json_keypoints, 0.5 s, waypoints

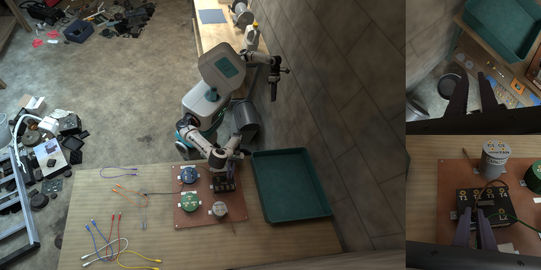R 402 -228 93, 34 -60 -73, -87 -49 0, 11. L 353 365 273, 45 -36 -82, -1 -92 40, 20. Base. Camera 494 -768 1411, -27 44 -86, 80 59 6
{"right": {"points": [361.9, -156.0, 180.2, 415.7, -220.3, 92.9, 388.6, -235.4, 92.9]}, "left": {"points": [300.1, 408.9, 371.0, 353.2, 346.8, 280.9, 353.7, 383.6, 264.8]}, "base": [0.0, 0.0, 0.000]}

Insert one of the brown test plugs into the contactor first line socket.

{"right": {"points": [361.5, -154.1, 164.9, 410.7, -220.5, 77.2, 393.3, -230.3, 77.1]}, "left": {"points": [300.8, 408.7, 370.6, 353.9, 346.7, 280.4, 354.4, 383.4, 264.3]}}
